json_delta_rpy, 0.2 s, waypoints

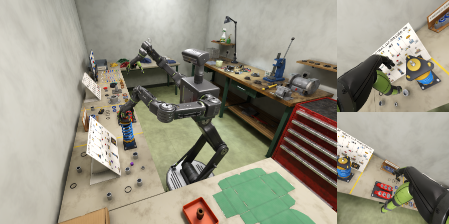R 400 -359 524, 0 0 -100, 98 -20 0, 96, tips 15 -13 123, 24 106 124, 6 106 125, -10 41 66, -22 39 60. L 542 -51 306, 1 0 -100, -100 3 -1, 65, tips 15 -7 125, 24 -88 125, 7 -87 126, -10 -41 66, -22 -39 60. Base. Camera 607 951 929, -30 -80 -51, -94 35 0

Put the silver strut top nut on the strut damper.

{"right": {"position": {"x": 0.2, "y": -1.0, "z": -0.5}, "rotation": {"roll": 0.0, "pitch": 0.1, "yaw": 0.0}, "thumb": {"thumb_x": 0.1, "thumb_y": 0.1, "thumb_z": -0.3}, "index": {"index_x": -0.1, "index_y": -0.3, "index_z": -0.4}, "middle": {"middle_x": -0.1, "middle_y": -0.2, "middle_z": -0.3}, "ring": {"ring_x": 0.0, "ring_y": 0.2, "ring_z": -0.5}, "little": {"little_x": 0.3, "little_y": 0.0, "little_z": 0.1}}, "left": {"position": {"x": -6.5, "y": 34.3, "z": -36.2}, "rotation": {"roll": 0.4, "pitch": 0.4, "yaw": 0.5}, "grip": 0.55, "thumb": {"thumb_x": 0.0, "thumb_y": -4.1, "thumb_z": -0.2}, "index": {"index_x": 0.0, "index_y": 11.0, "index_z": 0.0}, "middle": {"middle_x": 0.0, "middle_y": 5.0, "middle_z": 0.0}, "ring": {"ring_x": 0.0, "ring_y": 0.0, "ring_z": 0.1}, "little": {"little_x": 0.2, "little_y": 0.0, "little_z": 0.0}}, "base": {"forward": 0.0, "left": -0.1, "turn_left": 0.0}}
